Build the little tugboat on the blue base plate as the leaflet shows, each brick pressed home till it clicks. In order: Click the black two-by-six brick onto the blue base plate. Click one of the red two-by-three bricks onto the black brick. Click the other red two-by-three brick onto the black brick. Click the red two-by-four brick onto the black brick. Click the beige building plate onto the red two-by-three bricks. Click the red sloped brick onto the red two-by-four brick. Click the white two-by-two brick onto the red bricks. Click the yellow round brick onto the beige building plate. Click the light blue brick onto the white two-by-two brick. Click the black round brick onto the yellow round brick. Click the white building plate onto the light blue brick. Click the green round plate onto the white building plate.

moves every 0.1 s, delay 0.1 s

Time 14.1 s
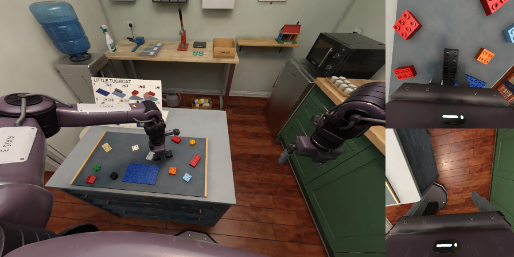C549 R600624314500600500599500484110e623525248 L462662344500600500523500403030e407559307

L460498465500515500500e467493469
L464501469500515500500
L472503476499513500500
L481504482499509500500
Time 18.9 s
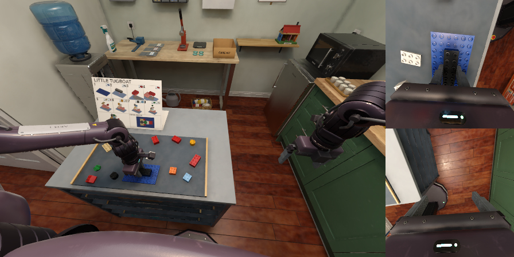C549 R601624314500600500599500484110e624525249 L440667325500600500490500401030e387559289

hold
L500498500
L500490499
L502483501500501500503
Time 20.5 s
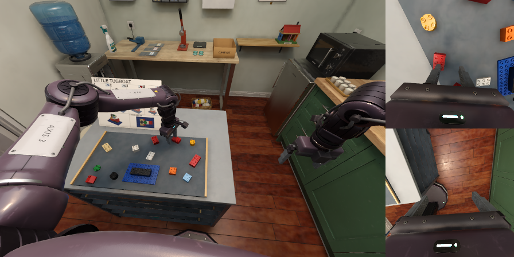C549 R600624314500600500599500484110e623525248 L475660370500600499451499413045e431557318

L507502511
L502500504
L499500500501500500500
hold
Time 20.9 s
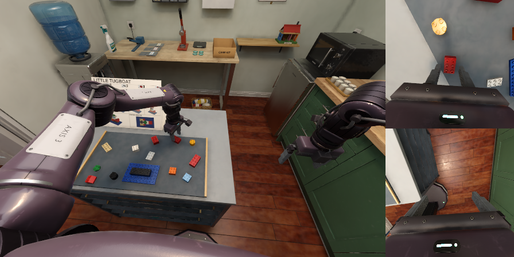C549 R600624314500600500599500484110e623525248 L479661375500600499447499415045e440559319

hold
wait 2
L498499498
L497499498
hold
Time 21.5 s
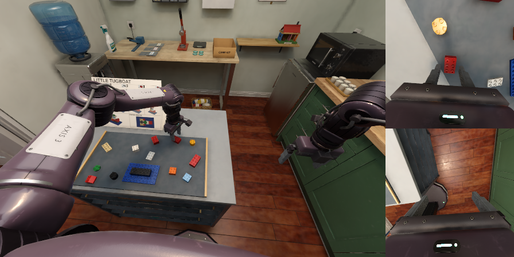C549 R600624314500600500599500484110e623525248 L479661375500600500447500415045e440559319

hold
hold
L499509499
L499518499
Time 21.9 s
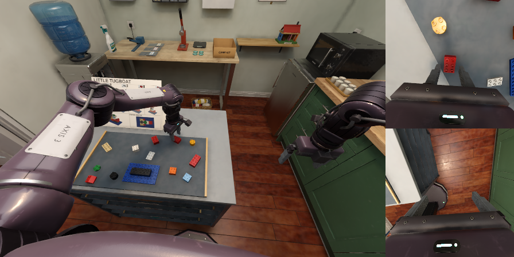C549 R600624314500600500599500484110e623525248 L478661375500600500447500415045e440559319

L498517498
L498509499500500500460
L499504498500500500460
L499500498500500500460
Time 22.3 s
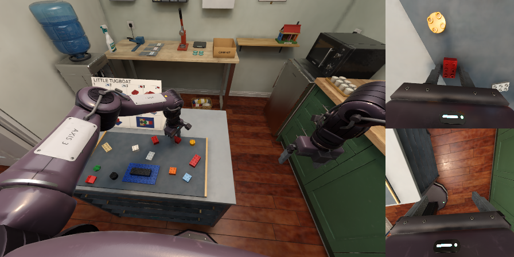C549 R600624314500600500599500484110e623525248 L478668375500600500447500415045e442563319

L499499499500500500460
L499499499500500499469
hold
L498498498
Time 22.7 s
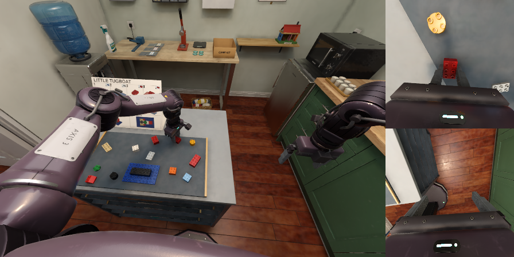C549 R600624314500600500599500484110e623525248 L478668375500600500447500415030e442563319

L497491496501498500500
L493484492501495500500
L484482481500492500500
L474484469499491500500
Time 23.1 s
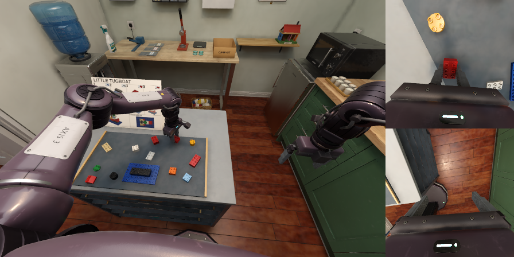C549 R600624314500600500599500484110e623525248 L476664372500600501452500413030e437561319

L466487460499491500500
L461489455500490500500
L459492452500490500500e449492474
L460494451499491500500e453493471
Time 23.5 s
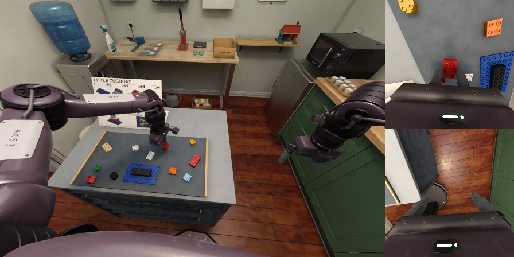C549 R601624314500600500599500484110e624525248 L461658355500600501465501406030e415556312

L461496451499491500500
L462498452499491500500
L464500456499491500500
L467501461500491500500
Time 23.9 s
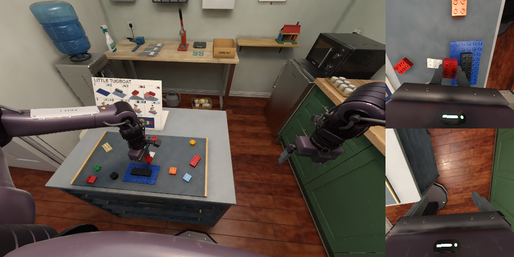C549 R601624314500600500599500484110e624525249 L446657336500600500477500403030e393555296

L474502468500492500500
L482503477499494500500
L490503487
L496501495500499501500
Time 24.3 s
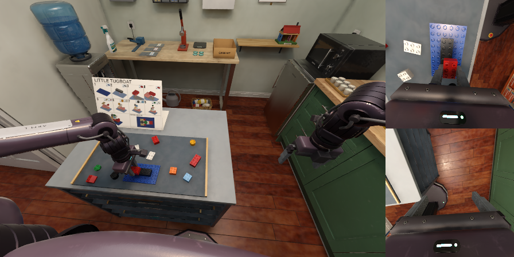C549 R601624314500600500599500484110e624525249 L434658322500600500490500401030e383557281

L499500498
hold
hold
hold
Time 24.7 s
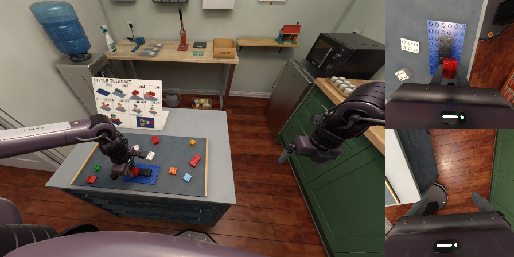C549 R601624314500600500599500484110e624525249 L433659321500600500490500400030e382557280

hold
hold
L501499500
hold
hold
